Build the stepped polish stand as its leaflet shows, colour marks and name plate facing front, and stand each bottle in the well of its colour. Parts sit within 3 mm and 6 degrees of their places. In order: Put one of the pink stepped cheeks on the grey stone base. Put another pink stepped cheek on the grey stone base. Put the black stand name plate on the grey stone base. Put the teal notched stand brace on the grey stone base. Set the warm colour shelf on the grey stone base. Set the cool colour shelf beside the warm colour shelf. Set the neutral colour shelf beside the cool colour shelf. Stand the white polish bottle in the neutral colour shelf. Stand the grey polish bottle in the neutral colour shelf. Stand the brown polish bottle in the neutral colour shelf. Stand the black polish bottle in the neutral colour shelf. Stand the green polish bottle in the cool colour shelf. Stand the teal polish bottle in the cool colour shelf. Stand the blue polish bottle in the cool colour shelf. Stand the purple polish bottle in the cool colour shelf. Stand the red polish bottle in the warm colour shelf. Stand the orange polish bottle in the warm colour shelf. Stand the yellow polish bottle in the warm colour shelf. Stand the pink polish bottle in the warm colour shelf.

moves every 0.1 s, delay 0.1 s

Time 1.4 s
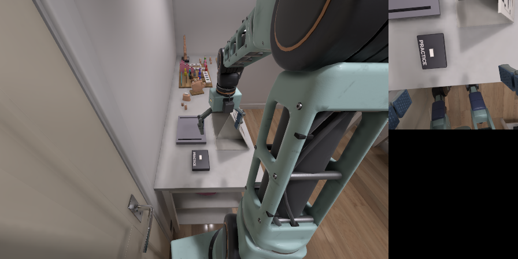C545 R527614364500600500598500518138e528504285 E489545

hold
E491501
E469504
E437508
E404512
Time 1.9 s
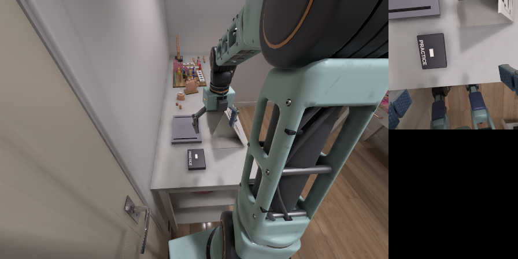C545 R517614366500600500597500525138e524504287 E485545

E378515
E363517
E361517
E372515
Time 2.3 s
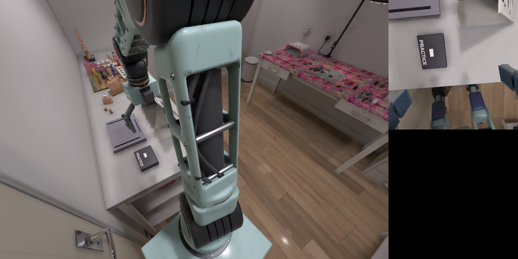C549 R447612358500600500572500570138e492503293 E455549

E395512
E428509
hold
hold
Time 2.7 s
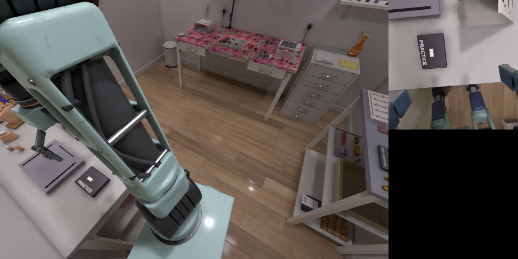C552 R398611325500600500536500593138e466502286 E430552

hold
hold
hold
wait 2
R496495508500501499500
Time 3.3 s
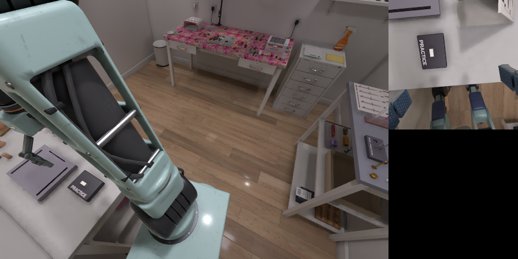C552 R395611322500600500533500595138e465502284 E428552

R492490518499503498500
R486484530498506496500
R482480538498508495500
R480478542497509494500
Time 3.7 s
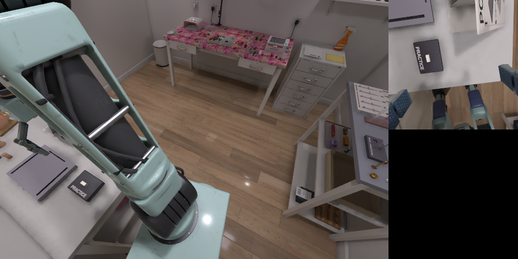C552 R391606331504600498538500592138e460503289 E428552

R481477543497510494500
R481477542497510494500
R482478539498509495500
R486485530498506496500
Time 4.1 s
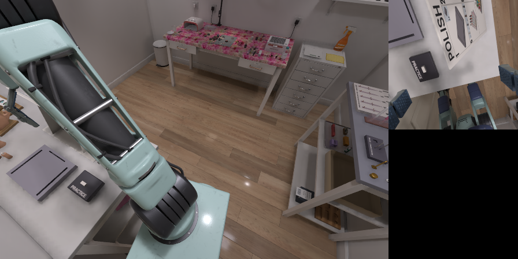C552 R383595350512599492551500586138e446512302 E428552

R492490519499503498500
R496495509
R499498503
hold
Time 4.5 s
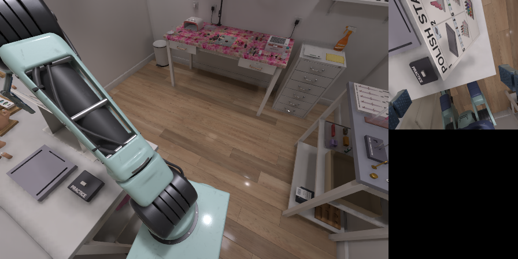C552 R380592357515598490555500584138e439520309 E428552

hold
B500499501
B499498503
B497495507
B495493511
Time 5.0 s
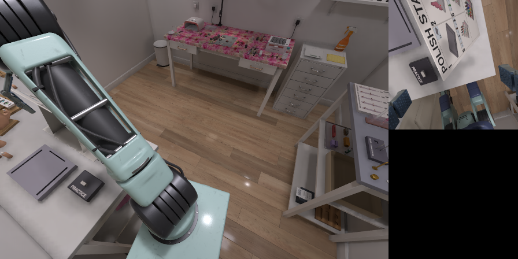C552 R380592357514598491555500584138e439520309 E428552

B494490514
B493488518
B491485521
B490483524
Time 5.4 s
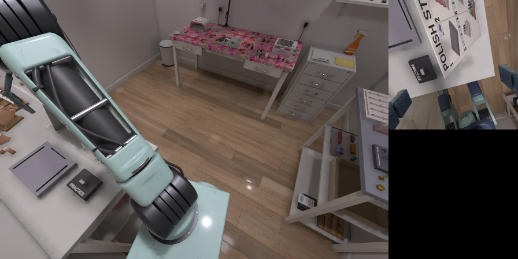C552 R380592357515598491555500584138e439520309 E428552

B489480528
B488478532
B486476534
B485474537
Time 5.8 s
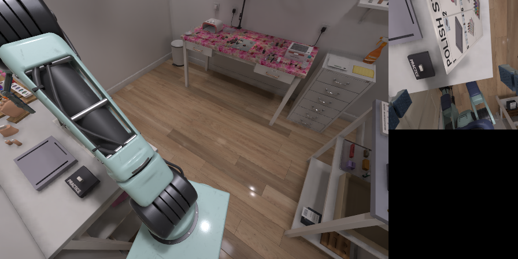C552 R380592357515598491555500584138e438520309 E428552

B484472540
B484470543
B483468545
B482467547
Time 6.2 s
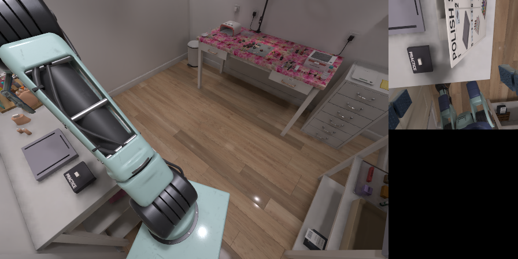C552 R380592357515598491555500584138e438520309 E428552

B481465549
B480464551
B480463553
B479462554
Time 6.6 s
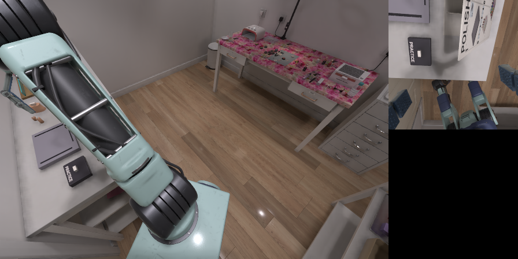C552 R380592357515598491555500584138e438520309 E428552

B479461555
B478460556
B478459557
B478459558
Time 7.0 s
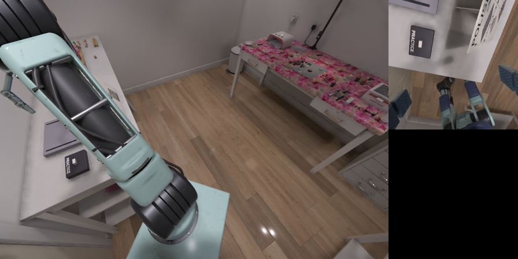C552 R380592357515598491555500584138e438520309 E428552

B478458559
B478458559
B478459557
B478459558
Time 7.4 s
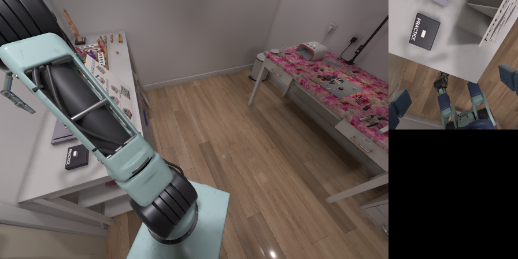C552 R380592357515598491555500584138e438520309 E428552

B479460557
B479461556
B479461555
B479462553
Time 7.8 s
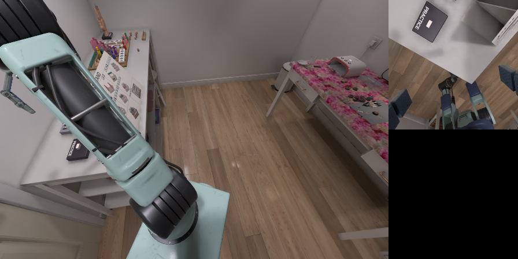C552 R380592357515598491555500584138e438520309 E428552

B480463552
B481465550
B481466549
B482468546
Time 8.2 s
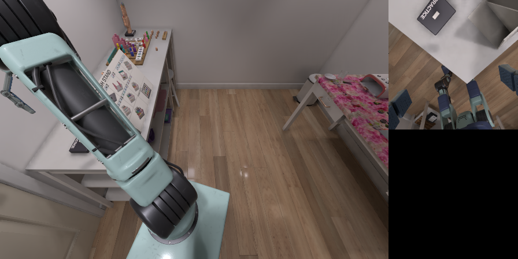C552 R380592357515598491555500584138e438520309 E428552

B483469544
B484470542
B484472539
B485475536
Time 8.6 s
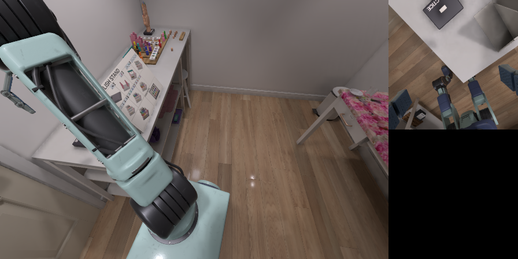C552 R380592357515598491555500584138e438520309 E428552

B487477533
B488479531
B489481527
B491484523
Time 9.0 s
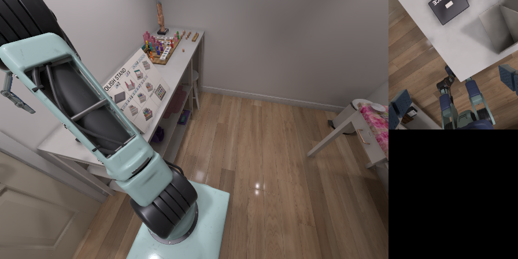C552 R380592357515598491555500584138e438520309 E428552

B492486520
B493488517
B495491513
B496494509
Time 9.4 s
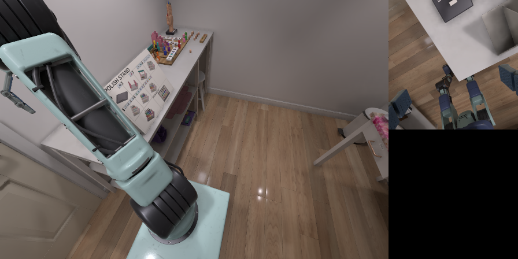C552 R380592357514599491555500584138e438520309 E428552

B498496506
hold
hold
hold
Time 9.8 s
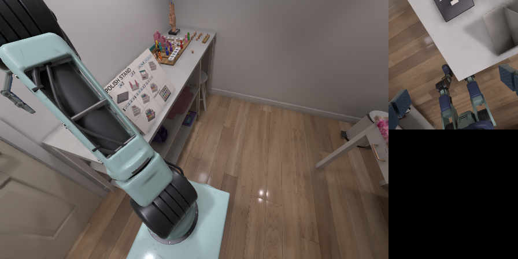C552 R380592357514599491555500584138e439520309 E428552

hold
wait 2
B500499500
B500497500
B500495500
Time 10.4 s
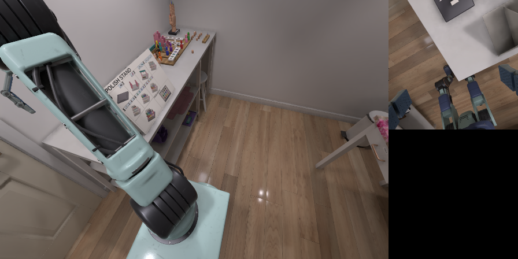C552 R380592357514599491555500584138e439520309 E428552

B500494500
B500492500
B500491500
B500489500
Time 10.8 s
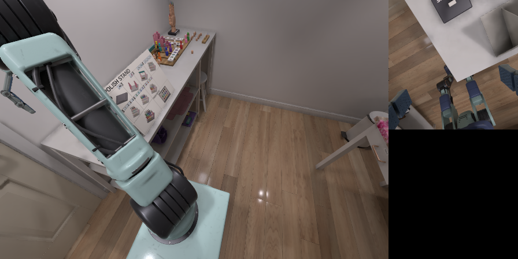C552 R380592357514599491555500584138e439520309 E428552

B500488499
B500487499
B500486500
B500484500
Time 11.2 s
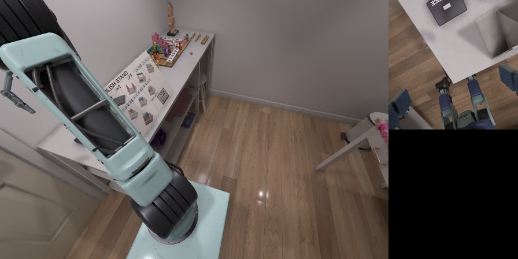C552 R380592357514599491555500584138e439520309 E428552

B500482500
B501481499
B501480499
B500478500
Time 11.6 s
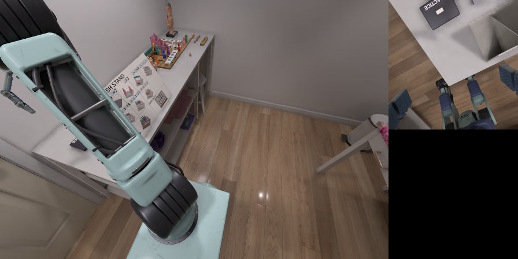C552 R380592357514599491555500584138e439520309 E428552

B500477500
B500476499
B500475499
B500473500
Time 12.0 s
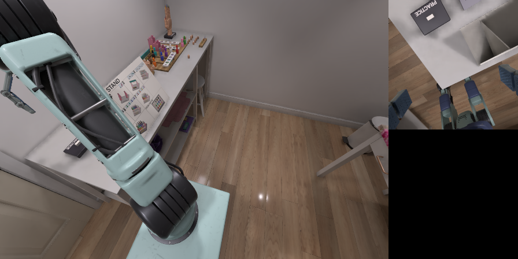C552 R380592357514599491555500584138e439520309 E428552

B500472500
B500471499
B500471499
B500469499
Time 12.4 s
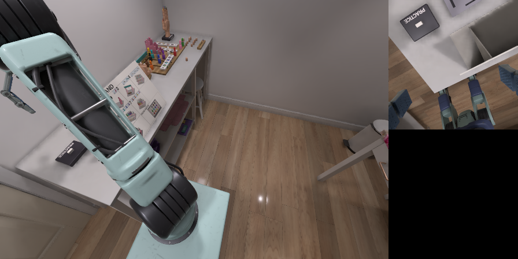C552 R380592357514599491555500584138e439520309 E428552

B501468500
B501467500
B500466499
B500466499
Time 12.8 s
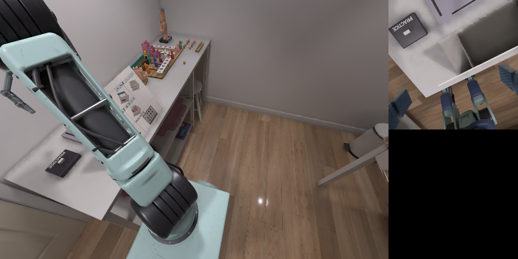C552 R380592357514599491555500584138e439520309 E428552

B500464499
B500464499
B500463499
B500463499
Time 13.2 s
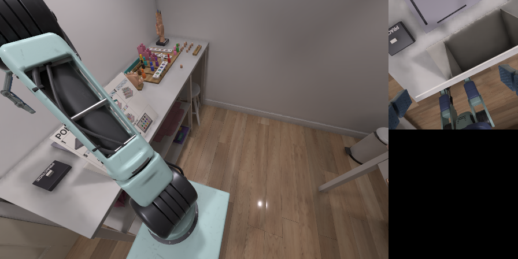C552 R380592357514599491555500584138e439520309 E428552

B501462499
B501461499
B500460500
B500460500
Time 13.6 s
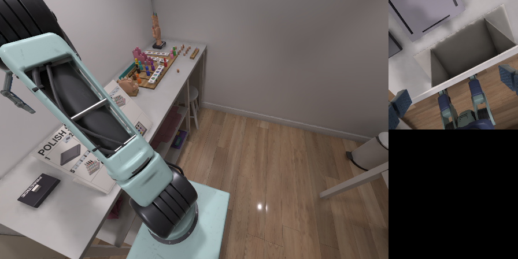C552 R380592357514599491555500584138e439520309 E428552

B500460499
B500460499
B500460499
B501459499
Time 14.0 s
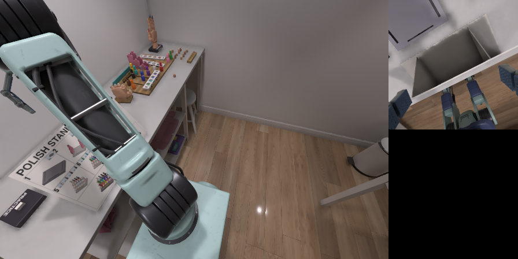C552 R380592357514599491555500584138e439520309 E428552

B501459499
B500459499
B500459499
B500458499
